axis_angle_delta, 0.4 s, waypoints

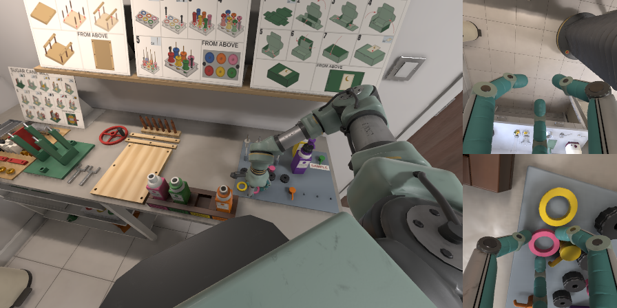R 376 -275 23, 0 0 -100, 62 -79 0, 42, tips 0 -22 147, 28 17 147, -28 17 147. L 268 426 584, 0 0 -100, 5 -100 0, 40, tips 0 28 146, 24 -14 146, -24 -14 146. Head -25 50. Camera 92 -31 691, 58 -28 -77, -43 -90 0

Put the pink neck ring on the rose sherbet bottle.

right position: 0.0 -0.2 -0.4; rotation: -0.98 0.04 -0.22 0.3; gripper: 2.4; thumb: 0.0 0.8 -0.4; index: -1.1 -0.6 -0.4; middle: 1.1 -0.7 -0.4
left position: 0.1 -0.1 0.0; gripper: 4.0; thumb: 0.0 0.0 0.0; index: 0.0 0.0 0.0; middle: 0.0 0.0 0.0
